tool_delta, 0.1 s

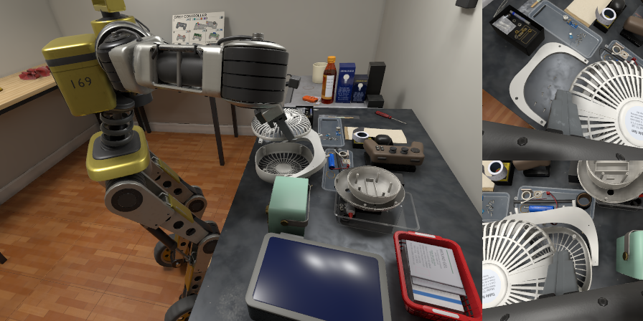R 103 374 647, 48 88 0, 4 -2 -100, 0. L 79 373 836, 56 82 13, 19 2 -98, 0. Base. Camera 1271, -5 57 82, 100 8 0

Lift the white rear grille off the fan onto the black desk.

R500495499502500500501 L499505498498500500500 B500500512
